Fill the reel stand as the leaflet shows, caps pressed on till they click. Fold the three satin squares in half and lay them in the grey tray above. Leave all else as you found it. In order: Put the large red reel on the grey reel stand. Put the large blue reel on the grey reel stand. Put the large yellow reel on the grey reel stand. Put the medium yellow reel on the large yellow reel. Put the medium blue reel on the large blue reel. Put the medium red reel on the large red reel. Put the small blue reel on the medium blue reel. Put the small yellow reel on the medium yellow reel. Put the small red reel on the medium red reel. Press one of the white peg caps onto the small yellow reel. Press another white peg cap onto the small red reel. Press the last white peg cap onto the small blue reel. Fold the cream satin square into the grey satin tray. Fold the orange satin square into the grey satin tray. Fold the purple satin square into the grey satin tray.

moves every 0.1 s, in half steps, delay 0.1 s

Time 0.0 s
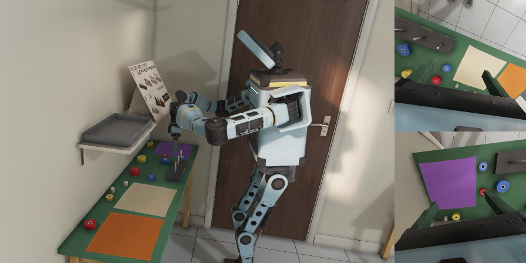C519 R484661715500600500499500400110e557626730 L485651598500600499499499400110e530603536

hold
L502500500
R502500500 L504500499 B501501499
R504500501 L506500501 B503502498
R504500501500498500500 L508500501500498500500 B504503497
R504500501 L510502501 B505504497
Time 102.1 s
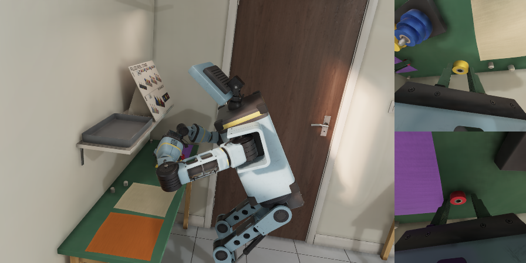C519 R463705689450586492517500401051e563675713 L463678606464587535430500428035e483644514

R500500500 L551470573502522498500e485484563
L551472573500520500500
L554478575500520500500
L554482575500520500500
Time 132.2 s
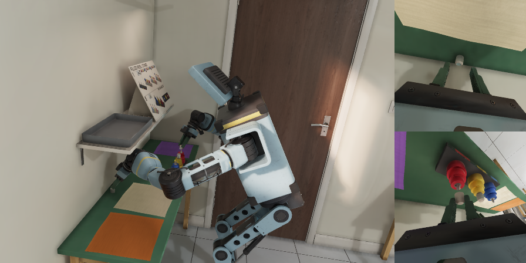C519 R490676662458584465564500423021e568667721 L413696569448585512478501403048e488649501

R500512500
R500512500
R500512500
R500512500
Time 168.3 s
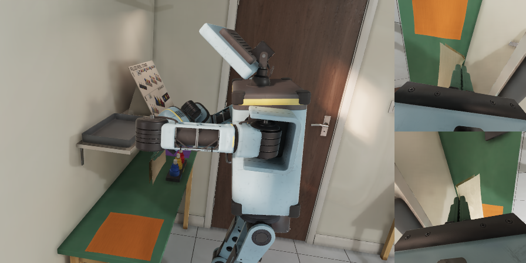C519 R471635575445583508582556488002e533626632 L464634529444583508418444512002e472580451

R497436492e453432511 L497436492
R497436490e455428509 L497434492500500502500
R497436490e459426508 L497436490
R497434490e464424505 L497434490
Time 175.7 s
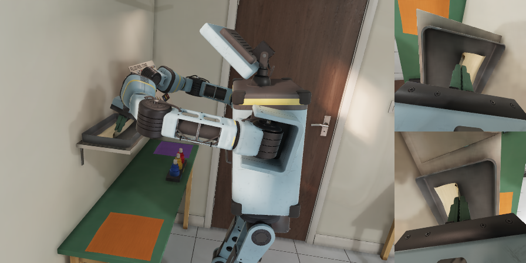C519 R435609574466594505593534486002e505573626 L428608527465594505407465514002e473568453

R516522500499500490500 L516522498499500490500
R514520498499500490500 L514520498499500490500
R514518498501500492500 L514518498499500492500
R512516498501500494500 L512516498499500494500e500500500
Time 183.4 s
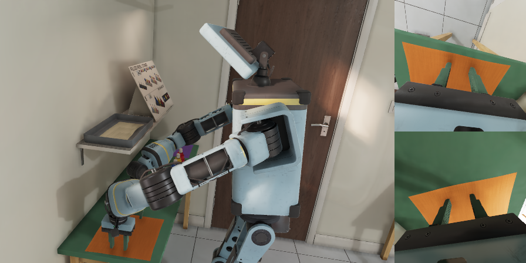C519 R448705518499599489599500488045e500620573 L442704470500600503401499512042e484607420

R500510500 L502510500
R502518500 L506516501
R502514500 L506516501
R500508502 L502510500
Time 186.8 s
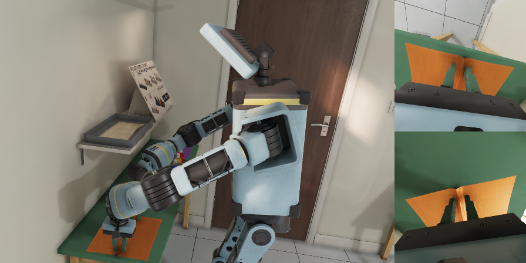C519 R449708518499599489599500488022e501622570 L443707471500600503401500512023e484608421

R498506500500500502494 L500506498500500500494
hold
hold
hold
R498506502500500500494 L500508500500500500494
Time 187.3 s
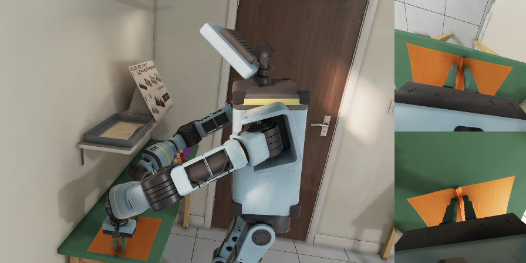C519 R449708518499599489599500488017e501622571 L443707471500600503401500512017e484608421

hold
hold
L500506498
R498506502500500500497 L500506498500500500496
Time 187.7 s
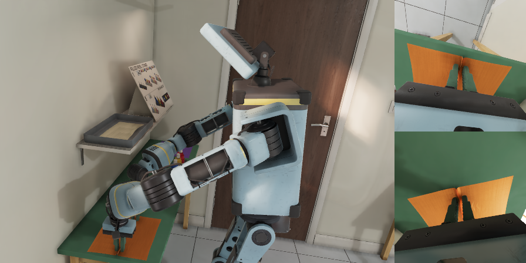C519 R449708518499599489599500488011e501622570 L443707471500600503401500512012e484608421

R498506502500500500504
hold
hold
R498506502500500502490 L500508500500500500495
hold
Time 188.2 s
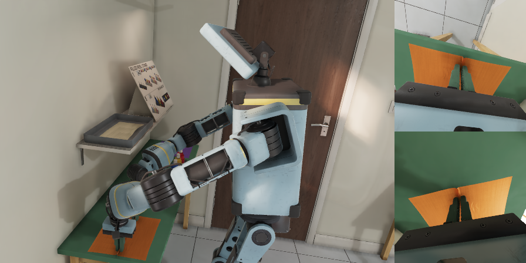C519 R449708518499599489599500488006e501622571 L443707471500600503401500512006e484608421

L502506500
hold
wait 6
R500504502 L502504500502500502500
R502500502501500504500 L504500499503500504500
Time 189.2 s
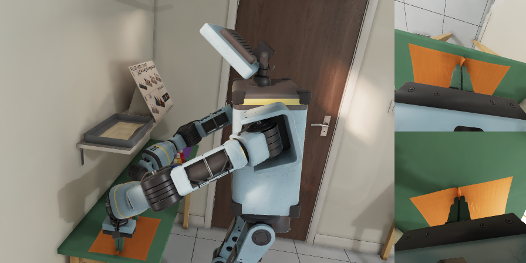C519 R449708518498599489599501488002e501622571 L443707471500600503401499512002e484608421

R504496501503500506500 L506496499501500506500
R504492501503502508500 L506492499501500506500
R506486499501502510500 L506488497501500508500
R508484499501500510500 L508486497501498510500
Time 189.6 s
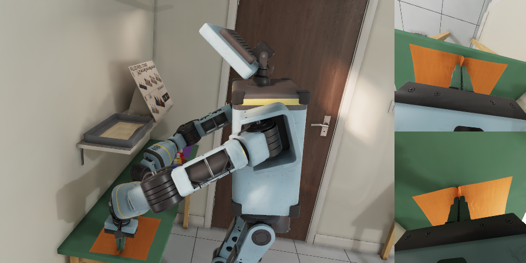C519 R449706518493599491599506488002e501622574 L444705471495600504401495512002e485607418

R508484499504500512500 L508482499502498512500
R508482501504502514500 L508480499502500514500
R512476500502502514500 L510476499502500516500
R512470500502502516500 L512472498500500516500
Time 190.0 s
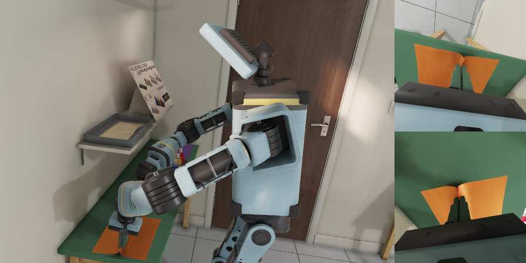C519 R451702517484598493598515487002e501620580 L446701470485599506402485511002e487605413

R514464500505502518500 L514464498500500516500
R514458502507502517500 L516458500501500518500
R517448504507502517500 L516448502501500518500
R517442504507502517500e487474522 L516442502499500518500e510478472
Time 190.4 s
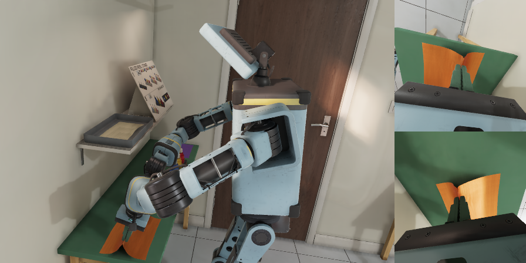C519 R454693518471596496595528487002e500618586 L449693470472596506405472511002e490602406

R517440504507502519500e487470518 L514438502499500518500e510476474
R519440505507502517500 L517440504499500518500e511482478
R518436510506502515500 L515438508501500518500e510482482
R516440514506502513500 L514440512500500514500
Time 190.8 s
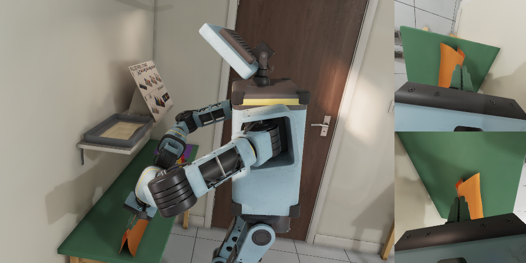C519 R458679518458591501590541487002e497612590 L452679471459591506410458511002e492597400

R513442520506502511500 L511440519500500512500
R512442527503502510500 L510442525499500508500
R511442531503502506500 L510444529499500506500
R511444533503502504500 L509444531499500506500
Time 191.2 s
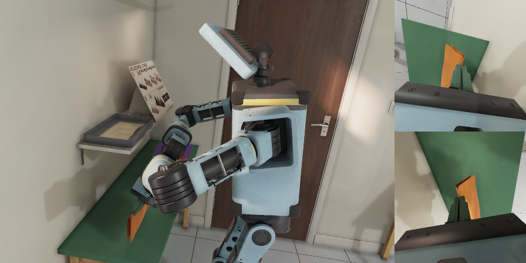C519 R461666523451587504586549487002e496607595 L455665476451587507414451511002e492594399

R511444533505502505500 L509444533501500506500
R511444533 L509444533501502504500
R509444533503500504500e500464528 L509444531501502504500
R509444533503500506500e500462530 L509442533501500504500
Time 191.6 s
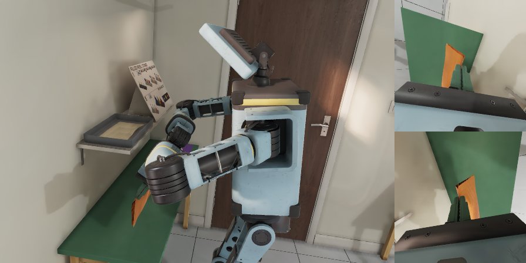C519 R463652531448585506584552488002e496598604 L457652483448585508416447512002e488589404

R511442533503502506500 L509442533501500504500e478470528
R509442533503502504500 L509442531499500504500
R507442531 L507442531501500504500
R507444531502500502500 L505444532500500502500
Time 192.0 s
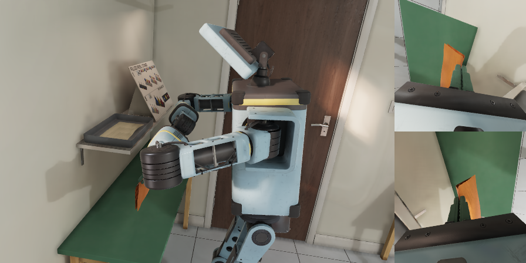C519 R465641537445583507583555488002e496593609 L459640490445583508417445512002e484584408

R505442532 L503442532
R503442532 L502440530
R503442532 L502440530
R502442530 L502442530500500502500
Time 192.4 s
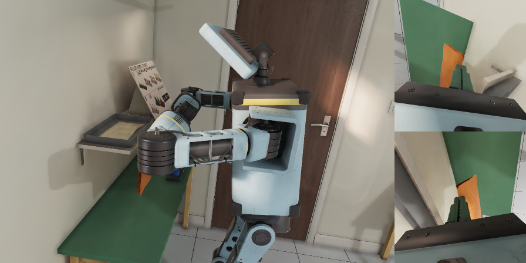C519 R466627544445583508582556489002e499584617 L460626497445583508418444511002e480577416

R502442530500502502500 L503442532
R503442532 L502442530e489460532
R505442532 L502442530e491458532
R505442532 L502440530e493462533
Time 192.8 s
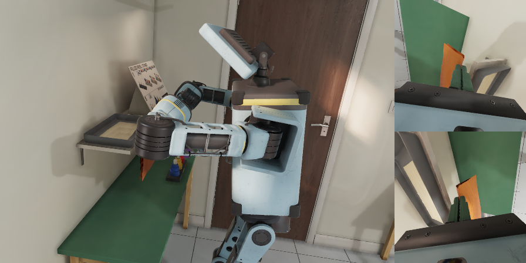C519 R467615550444582508582557488002e502579621 L460615503444583508418444511002e478571422

R502442530 L505440532e495464533
R502442530e522458525 L502442530
R503442532e528444526 L502442530
R503442532e530446526 L502442530
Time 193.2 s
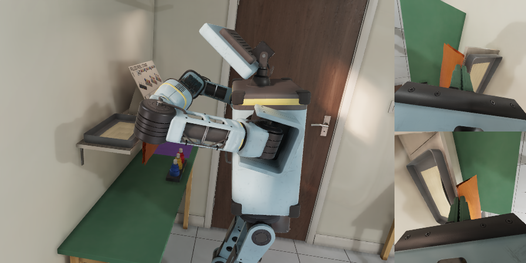C519 R468603557444583508582556488002e506571627 L461602510444583508418444511002e477563429

R500440530e528458522 L500440530500500502500
R494444529 L494444529
R486446526502500502500 L486446526
R477448524 L477448524
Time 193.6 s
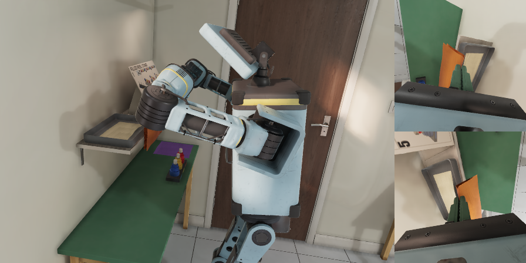C519 R467590563444582508582557488002e512562632 L461589516444582508418443511002e477556436

R467450521 L467450521
R461452520 L460452518
R456456519 L456456517
R454462517 L454462517
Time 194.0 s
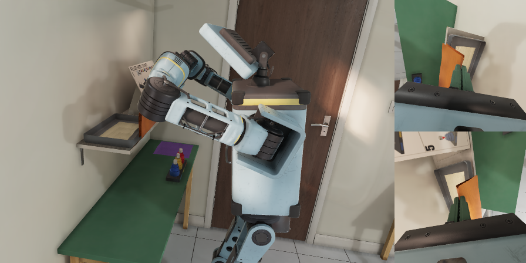C519 R460579568444582508581557489002e514558633 L454579521444583508418444511002e477551441

R450472516 L448472516
R445484514500502500500 L444484514
R441496513 L441496511
R437504509500500500500 L439504509e498504514
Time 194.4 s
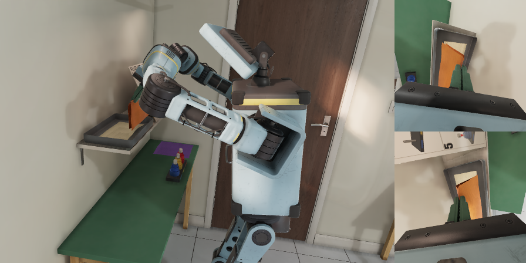C519 R447574572444583509582556488002e511557630 L441574524444583508418444511002e477550446

R435508510 L434510508500500500500e498506514
R437510509500500500500 L436510507
R439512509500500498500 L438512507
R443510509 L440510507500500500500
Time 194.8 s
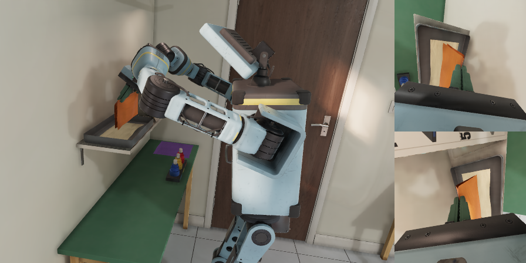C519 R435576573445583508582556488002e509558627 L429575526445583508418444512002e477551449

R447510508 L446510506
R451510507e487498482 L452510505500500500500
R456508506500500500500e487498480 L455510507500500500500
R460504506e485508478 L458508506
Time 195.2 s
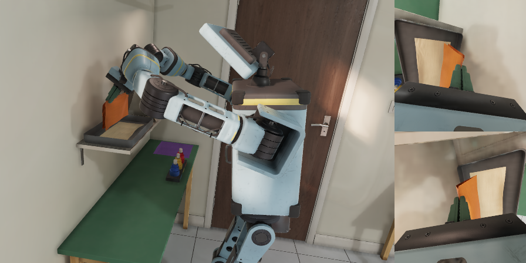C519 R423578575446584508583555488002e504559621 L416578528446584508417445512002e476554456

R464506505e483510478 L464504505
R468508505 L468506503500500500500
R472506504500500500500 L472506502
R476502504 L476502504
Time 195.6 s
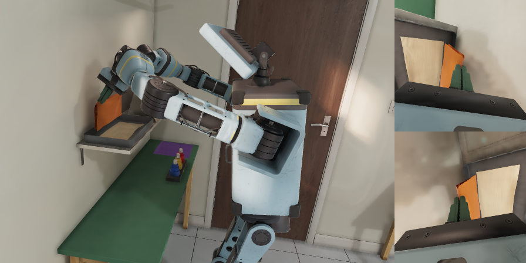C519 R416580576446584508583555488002e502560618 L410579529446584508417446512002e476555460

R482502503 L482502503
R486502502 L486504502
hold
R498500500 L496500499
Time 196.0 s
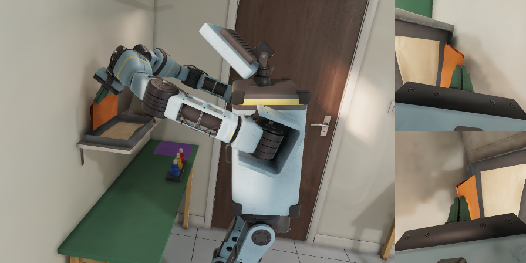C519 R412580577446584508583555488002e500561615 L406579529446584508417446512002e476555463

hold
hold
hold
hold
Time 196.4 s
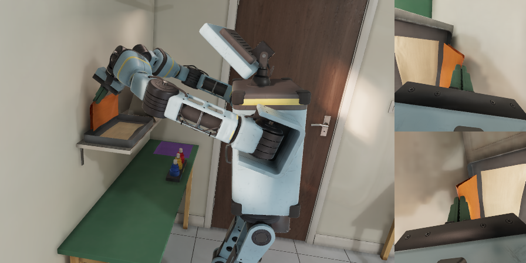C519 R412580577446584508583555488002e500561615 L406579529446584508417445512002e476555463

hold
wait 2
R500504500 L500504500
R498508500 L500508500
R498512502 L500512500
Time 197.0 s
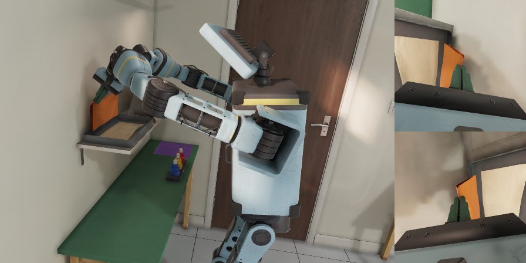C519 R412580577446584508583555488002e500561615 L406580529446584508417445512002e476556463

R500514502 L498514502
R500518500 L498518502498500500500
R500522500 L500522502
R502524500500500498500 L504524501
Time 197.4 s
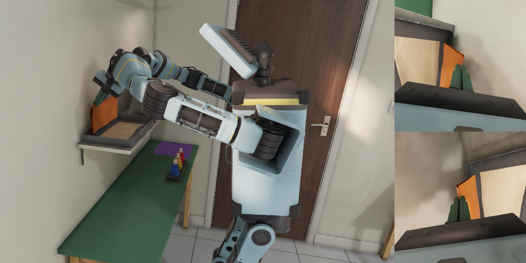C519 R412583577446584508583555488002e500562616 L405583530446584508417446512002e476557463

R506524499 L506524501500500498500
R514522498500500498500 L512520498
R520518497500500498500 L520518497499500496500
R524516496499500496500 L524516496e498498486
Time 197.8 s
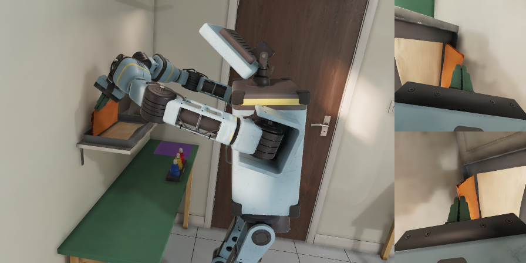C519 R414588577447584508584554488002e500565617 L407587530447584508417446512002e475560461

R524516496499500496500 L524516496499500496500
R524518496499500496500 L524516496499500496500
R524520496499500494500 L524520498499500494500
R522518497499500494500 L524518498499500494500
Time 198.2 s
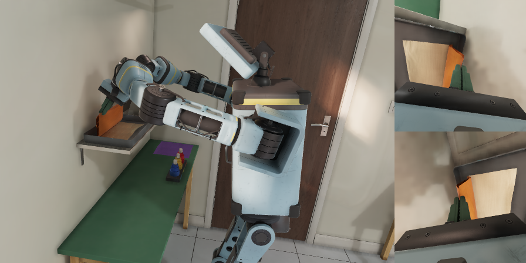C519 R419592576449586508585551488002e502567620 L412591529449586507415449512002e474560458

R522516497499500494500 L524518496499500492500
R524518496499500492500 L524518496499500492500
R524520496499500492500 L524518496499500494500
R524520496499500494500 L522518497499500494500
